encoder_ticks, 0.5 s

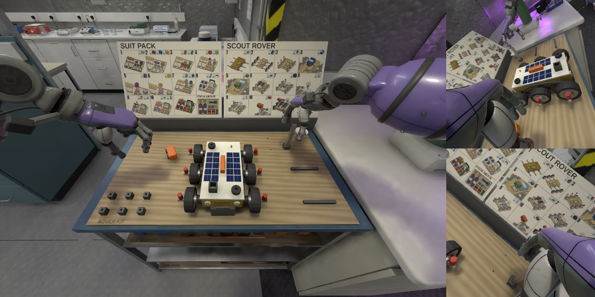R joints 113 56 -89 99 66 -60 41, 590 -228 1000, -1 1 -100, 99 15 -1, 77, tips 14 0 124, 24 93 125, 7 93 125, -10 40 66. L joints 82 69 -46 112 99 -72 -24, 458 232 1028, 0 0 -100, -48 88 0, 39, tips 15 -19 124, 24 -74 126, 6 -74 125, -10 -40 66. Torso joints 438. Base. Head 0 45. Camera 165 0 1324, 71 0 -70, 0 -100 0
3339,2688,1037,3179,2803,1363,2512,77,14,0,124,24,93,125,7,93,125,-10,40,66,2985,2838,1520,3323,3172,1234,1773,39,15,-19,124,24,-74,126,6,-74,125,-10,-40,66,438,0,0,2048,2049,2556

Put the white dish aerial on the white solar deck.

3331,2581,1038,2809,2915,1433,2284,77,15,0,124,24,93,125,6,92,125,-10,40,66,2989,2870,1508,3336,3188,1252,1775,40,16,-19,124,24,-74,126,6,-74,125,-10,-40,66,438,0,0,2048,2049,2556
